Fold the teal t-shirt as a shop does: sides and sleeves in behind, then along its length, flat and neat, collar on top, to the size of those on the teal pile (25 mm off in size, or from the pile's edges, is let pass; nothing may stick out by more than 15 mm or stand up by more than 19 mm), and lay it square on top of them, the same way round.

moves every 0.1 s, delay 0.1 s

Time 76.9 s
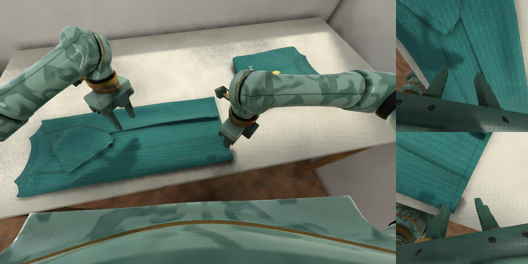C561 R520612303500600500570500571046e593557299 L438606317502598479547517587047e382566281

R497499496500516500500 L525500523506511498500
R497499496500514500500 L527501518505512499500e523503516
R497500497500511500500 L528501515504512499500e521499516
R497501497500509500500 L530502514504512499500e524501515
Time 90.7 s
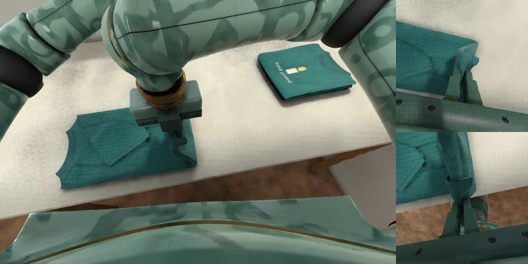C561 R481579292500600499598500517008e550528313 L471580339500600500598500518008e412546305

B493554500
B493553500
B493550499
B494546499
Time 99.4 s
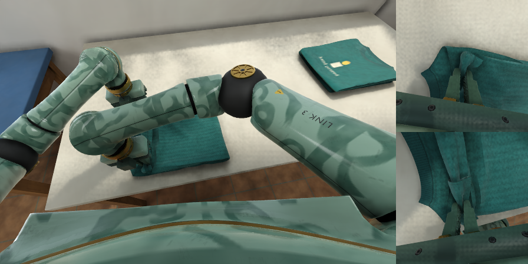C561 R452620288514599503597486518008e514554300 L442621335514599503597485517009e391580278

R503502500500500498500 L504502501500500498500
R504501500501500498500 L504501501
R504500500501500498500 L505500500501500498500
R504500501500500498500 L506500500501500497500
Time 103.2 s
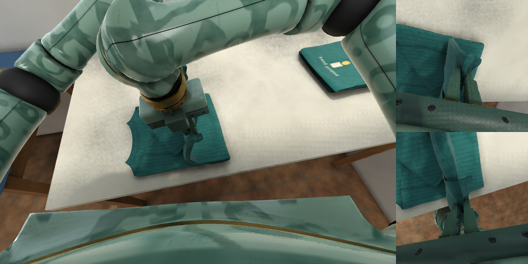C561 R490579295522598504596478517008e548522312 L481581342522597504596477517008e414556303

R521477503500500497500 L522476503501500498500e518484508
R522478504501500497500 L522478503501500497500e517486507
R523480504501500497500 L522479504500500497500e519486506
R522482503500500497500 L522481504500500498500
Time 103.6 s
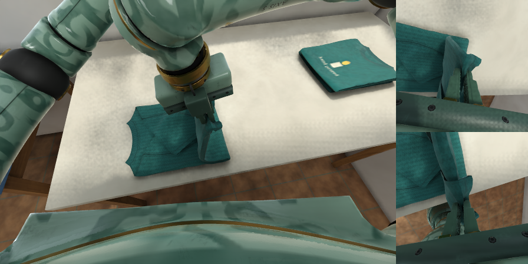C561 R500569297526597505595474517008e556512311 L491571344526596505595474517008e422549307

R522484503500500497500 L523484503501500498500
R522488504e519483491 L523488503501500497500
R523492504501500498500 L523491504501500497500
R524494504501500497500 L524494504501500497500
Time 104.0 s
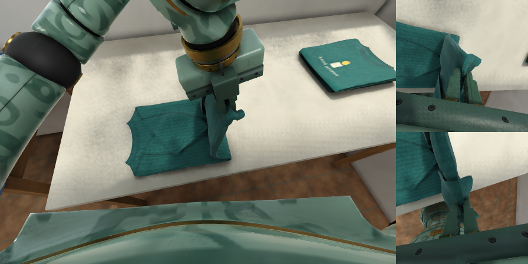C561 R510563298529596505594471517008e565505307 L501564346529596505594470517008e431544308

R526496505500500496500 L525496504501500497500
R527497505500500496500 L527498505501500497500
R529497505501500497500 L529498505501500497500
R530498505501500497500e524493488 L530497504501500496500
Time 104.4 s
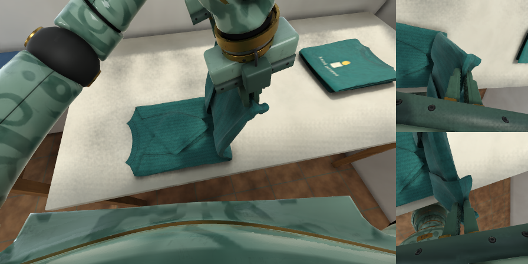C561 R521561300533594506593466517008e575502304 L512562348533594506593467517008e441543308

R530498505501500496500 L530497505501500496500
R528497505501500496500 L528498505501500497500
R526498505500500497500 L526498505502499497500
R522499504500500497500 L523498504502499497500
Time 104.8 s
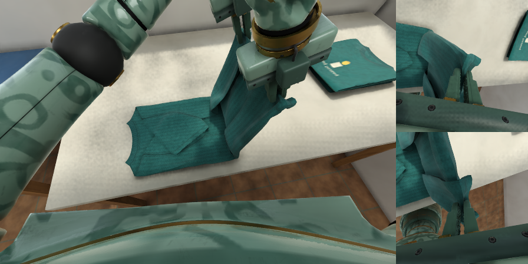C561 R534560303537592507591462516008e586500298 L525561350537593506591462516008e453540306

R518498503501500497500e511494490 L519498503501500497500
R513498502501500496500e506491492 L513498502501500496500
R509498501 L508498501501500496500
R504499500500500498500 L504499501
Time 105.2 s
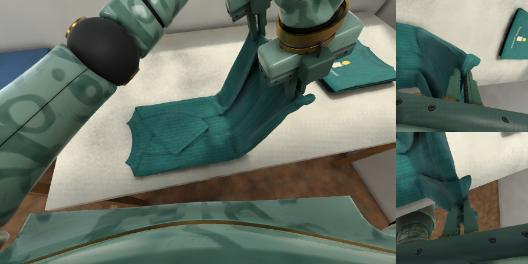C561 R543560304541591507589458516008e591498294 L533561351542591507589458516008e459538304

hold
hold
hold
hold
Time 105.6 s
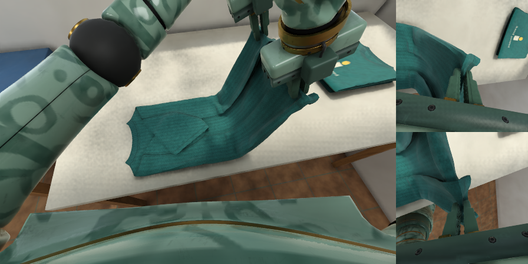C561 R544559305543590507589456516008e591498294 L535561352543590508588456516008e460538304

hold
hold
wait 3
R497499499500500501500 L498499499500500501500
R494499498500500502500 L494498498500500503500
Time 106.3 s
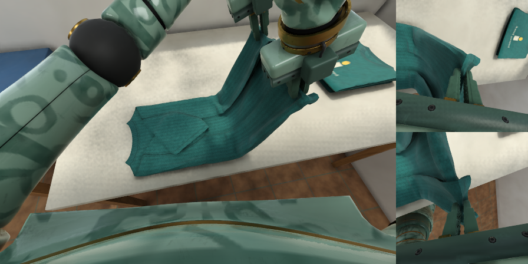C561 R544559305543590507589457516008e591498294 L534561352543590508589456516008e460538304

R490499497500500503500 L490498497499500503500
R486498497500500503500 L487498497499500503500
R482497496499500503500 L483498496499500503500
R480497496499500503500 L480497496500500503500
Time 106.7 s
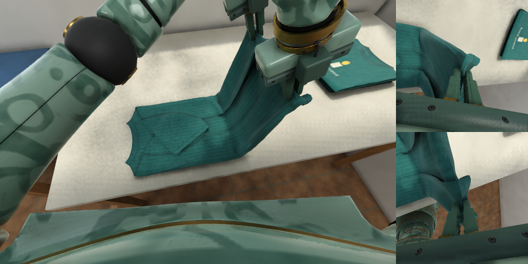C561 R540559304539592507590460516008e589498295 L531560351539592507590460516008e458538305

R478497496500500503500 L479497495500500503500
R477497495500500503500e483500508 L478497495499500503500
R476498494499500503500 L477498495499500503500
R476498495499500503500 L476498495499500503500
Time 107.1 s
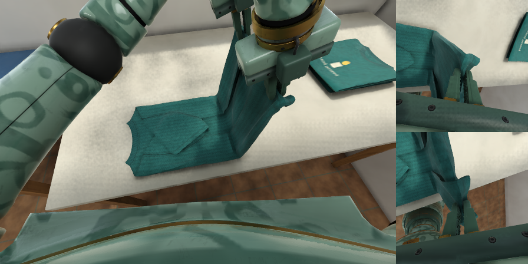C561 R530558302535593507592464517008e583496298 L522559349535593507592464517008e450539307

R477498495500500503500 L477498495499500503500
R478499495500500503500 L479499495499501503500
R480501496499500503500 L481501495499501503500
R481504496 L482503496499500502500
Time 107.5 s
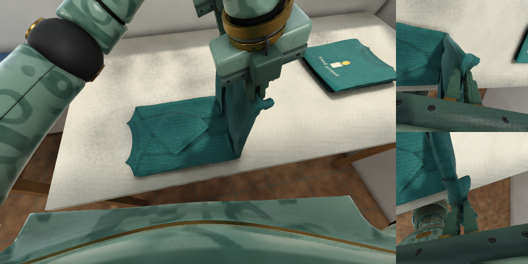C561 R520557300531595506593468517008e575495300 L511559348531595506593468517008e442540308

R482507496500500502500 L481507496499500502500
R481510496500500503500e486511509 L480510496499500502500
R481513495 L481513496499500502500e483513498
R481515495500500502500 L481515497500500502500e485515498
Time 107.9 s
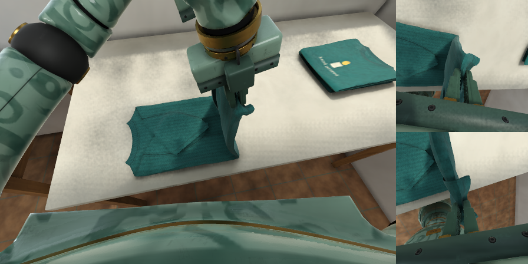C561 R512560299528596505594472517008e568497303 L503562346528596505594471517008e434542309

R481516496500500502500 L481516496500500502500
R481517496500500502500 L480517496
R480518495500500502500 L480517496499500502500
R480517496500500502500 L480517496499500502500
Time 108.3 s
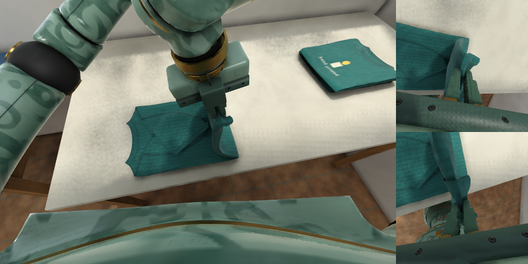C561 R503568297526596505595474517008e559503307 L494569344526596505595474517008e426549307

R480517496500500502500 L480517496500500502500
R480518495500500502500 L480518495
R479519495e480519505 L480519495499500501500
R479520495499500501500 L479520496499500501500
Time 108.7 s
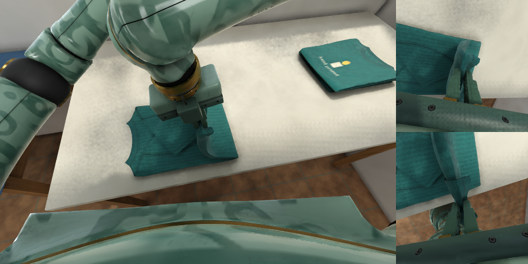C561 R494576296524597504596476517008e550508309 L486577343524597505596476517008e418554305

R479521495 L478521496500500501500
R479521495500500502500 L478521495500500501500
R479521495 L479521496500500502500
R481521496 L481521496e489517488
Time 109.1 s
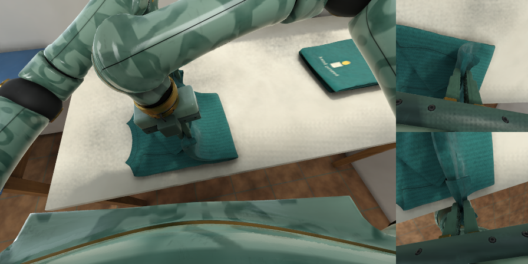C561 R485585294523597503596477517008e541517311 L476586341522597504596477517008e410562300

R482519496500500502500 L482520496499500501500e490517488
R483518496 L483518496
R485517497 L485517497500500501500
R486517497 L486517497
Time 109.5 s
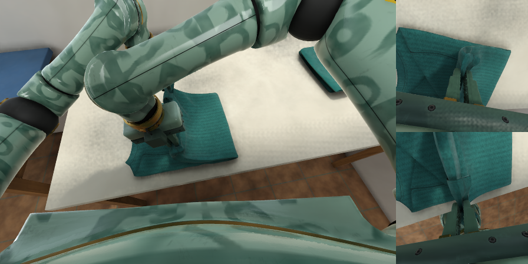C561 R476594292521598503596479517008e533524310 L468596340521598503596479517008e405569295

R486517496e485517496 L486517497500500500500
R486517497501500500500e486518496 L486518497
R486518497 L486518497
R487518496500499500500 L487518497501500499500
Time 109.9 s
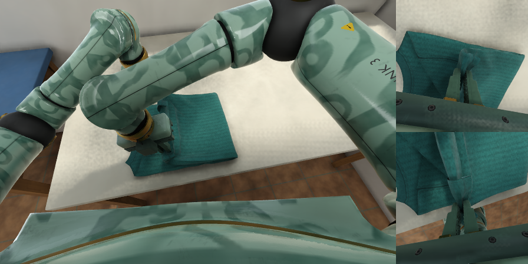C561 R470602291521598504596478517008e526531309 L461603339521598503596479517008e401574290

R487517497 L487517497
R487517497500500499500 L487517497
R488516497 L488516498
R489515497501500500500 L489515498e498511488
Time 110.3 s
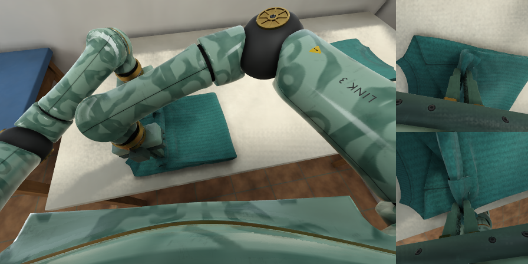C561 R464610290523597503596477517008e519537306 L456611337522597504596478517008e398579284

R491513498 L491513498500500499500
R492511498 L492512498
R493510498500500500500e494513495 L492510498
R494508498e496515495 L494508498
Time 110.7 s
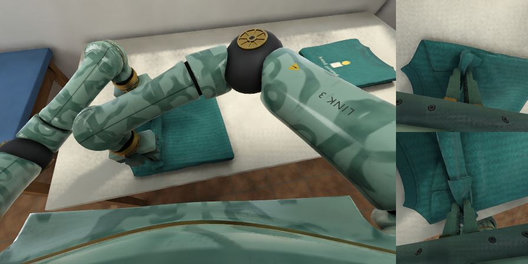C561 R460616289523597504596477517008e515542303 L451618337523597504596477517008e397583279

R496505499e499513497 L496506499
R498503499500500500500e499511497 L497503499
R499502499e499507498 L499501499500499499500
Re499503499
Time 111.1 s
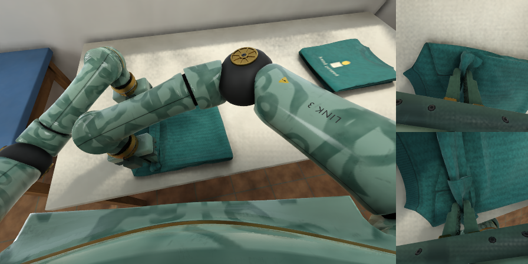C561 R458619289524597504596476517008e514548301 L449621336523597504596477517008e396585277

L500500500500500500500
hold
hold
R500499500
R500499500501500500505 L500499499500500500505
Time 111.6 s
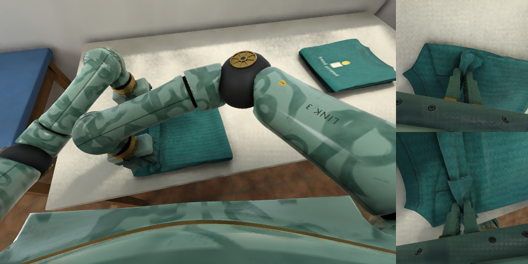C561 R458620289524597504596476517008e514549301 L449621336524597504595476517008e396585277

R499500500500500501500 L499499499500500501500
R497500499499500502513 L498500499500500503512
R496499498499500503500 L496500499500500503500
R495499498500500503510 L495499499499500503510
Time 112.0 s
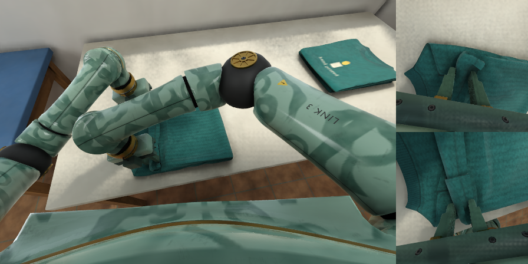C561 R457620289522598503596478517026e514549301 L448621336521598504596478517026e396584277

R494500498500500504500 L494499498499500504500
R493501499499500505510 L493500498499500504510
R494501499499500504500 L493501498499500504500
R493501498499500504500 L493502498499500505500
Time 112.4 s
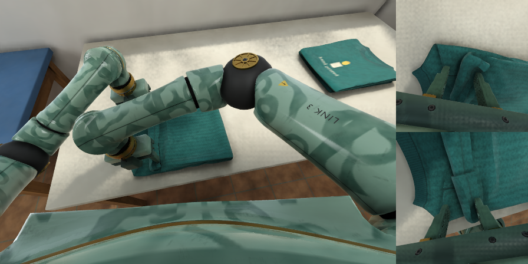C561 R454620289516599503597483517046e515550301 L446621336517599503597483518046e395583278

R492501498499500505500 L493502498499500505500
R493501498499500505500 L493501499499500505500
R493501498499500505500 L492500499499500505500
R492501498499500506500 L492500498499500505500
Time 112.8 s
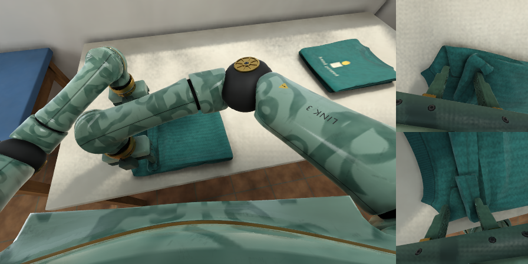C561 R451620288510600501598490517046e516552301 L443622335509600501598490518046e394582279

R492501498499500506500 L492500497499500505500
R492500498499500505500 L492500498499500505500
R491500498500500505500 L491500498499500505500
R490500498500500505500 L491500498499500505500
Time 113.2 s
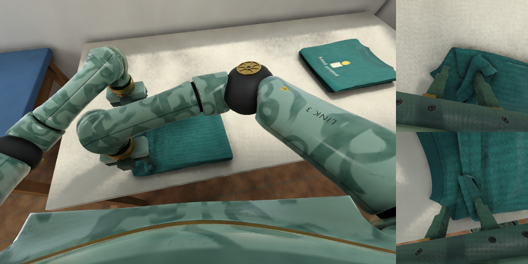C561 R447621287501600500598499518046e517555301 L438622335501600500598499518046e393579280

R490499497499500505500 L491499498499500505500
R490499497499500505500 L490499498499500505500
R490500497499500504500 L489499497500500505500
R489499497499500504500 L488499497500500504500
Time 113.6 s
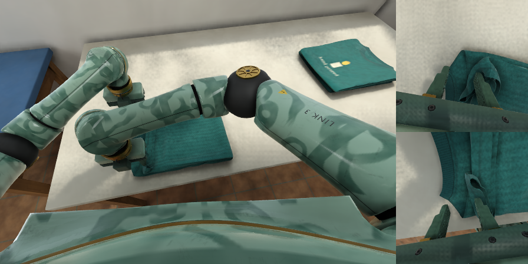C561 R443621286494600499598506518046e517556301 L435622334494600499598506518046e392578280

R489499497499500505500 L489499497499500504500
R489499498500500505500 L489499498499500505500
R490499498499500505500 L490499498499500505500
R491499498499500505500 L491499498499500504500
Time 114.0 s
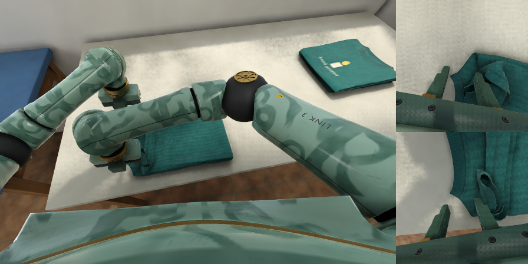C561 R438620286488599498598513517046e516558299 L430622333487599498598513518046e390576280

R492499498499500504500 L492499498499500504500
R493498498500500504500 L494498498499500505500
R495496498500500504500 L495496498499500504500
R497493499 L496493499
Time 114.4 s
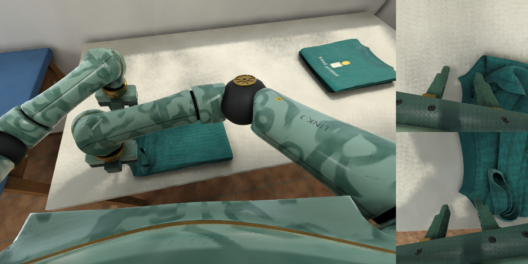C561 R434620285481598497597519517046e516559299 L426621332481598497597520517046e389574281

R497490500499500501500 L497490499500500501500
R497487499 L498487499
R498487499500500501500 L498486499500500501500
R499489499 L499489499
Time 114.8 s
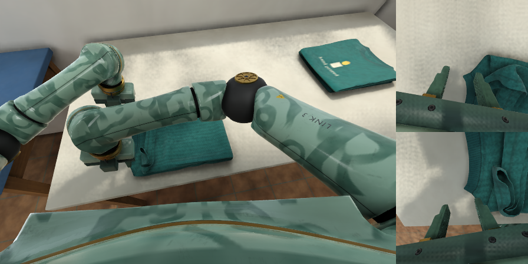C561 R433616285479598496596521517046e516558299 L425617332479598496596522517046e387571282

R499493500 L499493500
hold
hold
R501500499
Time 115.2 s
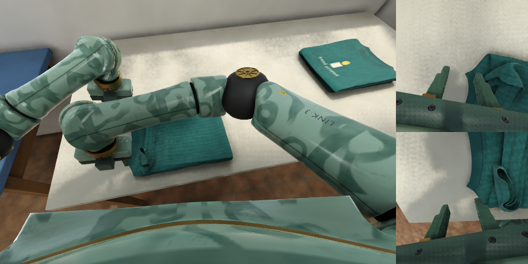C561 R433613285478597496596522517046e516556300 L424614332478597496596522517046e386569283

hold
hold
hold
R503497499500500501508 L504497499500500501509
R508494498500500502516e509502505 L508494499500500502517
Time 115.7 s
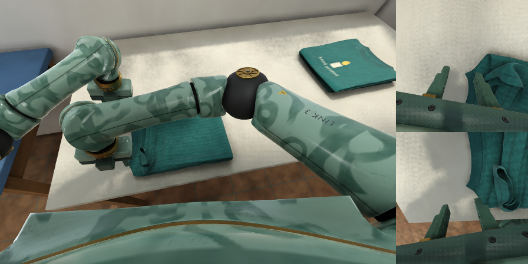C561 R433613284478597496596522517046e516556300 L424614332478597496596522517046e386569283

R513491497e514501508 L513491500e504487512
R517490497500500501508 L516490500499500501507e505483515
R518491498499500501500 L517491501499500501500e509486514
R518494499499500501500 L518493501500500501500
